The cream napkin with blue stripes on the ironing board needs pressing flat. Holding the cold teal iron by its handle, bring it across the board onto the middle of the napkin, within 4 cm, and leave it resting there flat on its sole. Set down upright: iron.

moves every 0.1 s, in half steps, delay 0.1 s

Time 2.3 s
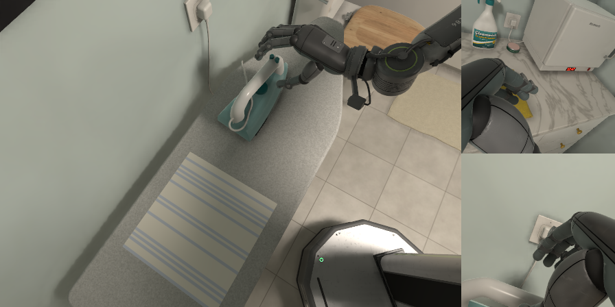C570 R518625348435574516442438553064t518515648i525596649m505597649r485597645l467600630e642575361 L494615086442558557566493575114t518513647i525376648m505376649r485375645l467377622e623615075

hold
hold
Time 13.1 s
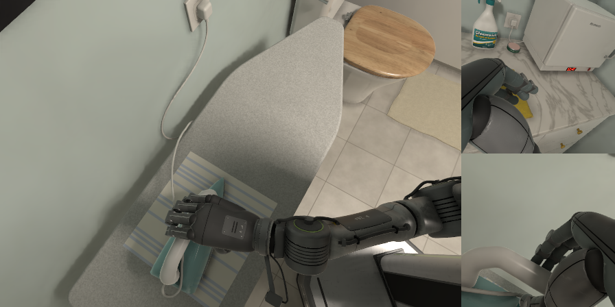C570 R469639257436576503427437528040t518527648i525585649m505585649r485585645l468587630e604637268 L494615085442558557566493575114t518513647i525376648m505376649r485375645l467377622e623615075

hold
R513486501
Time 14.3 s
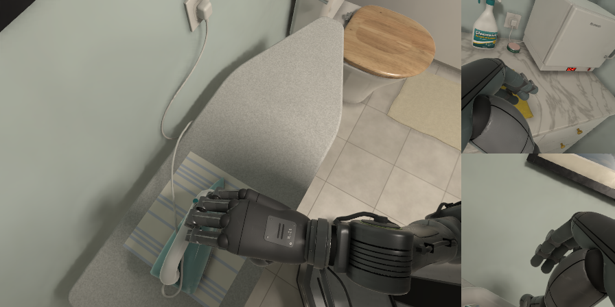C570 R486610254435576504427437528040t518527648i525585649m505585649r485585645l468587630e608636257 L494615085442558557566493575114t518513647i525376648m505376649r485375645l467377622e623615075

R507478502
hold
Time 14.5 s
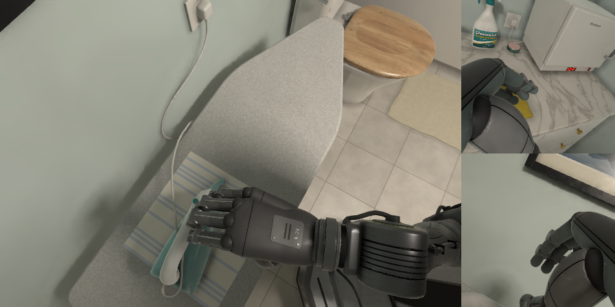C570 R487606253435576503427437528040t518527648i525585649m505585649r485585645l468587630e607636255 L494615085442558557566493575114t518513647i525376648m505376649r485375645l467377622e623615075

hold
hold
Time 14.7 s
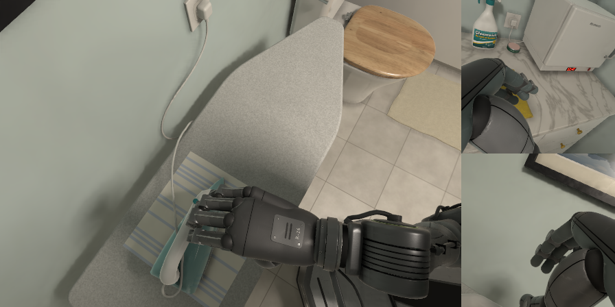C570 R487606253436576503427437528040t518527648i525585649m505585649r485585645l468587630e606636255 L494615086442558557566493575114t518513647i525376648m505376649r485375645l467377622e623615075

hold
hold
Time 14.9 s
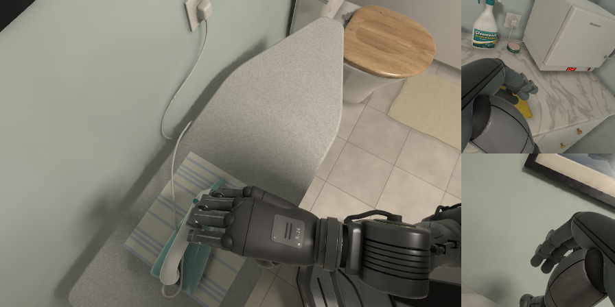C570 R487606253436576504427437528040t518527648i525585649m505585649r485585645l468587630e606636255 L494615086442558557566493575114t518513647i525376648m505376649r485375645l467377622e623615075

hold
hold
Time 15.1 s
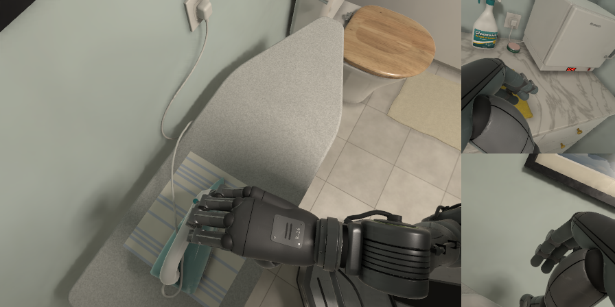C570 R487606253436576504427437528040t518527648i525585649m505585649r485585645l468587630e606636255 L494615085442558557566493575114t518513647i525376648m505376649r485375645l467377622e623615075

hold
hold
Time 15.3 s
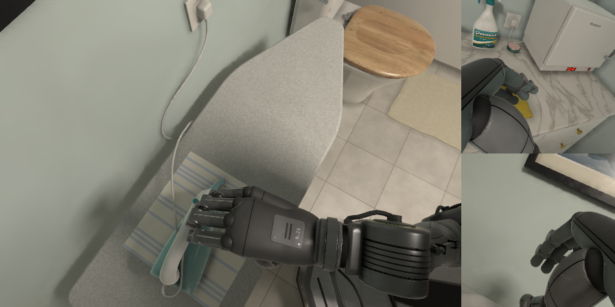C570 R487606253436576504427437528040t518527648i525585649m505585649r485585645l468587630e606636255 L494615085442558557566493575114t518513647i525376648m505376649r485375645l467377622e623615075

done
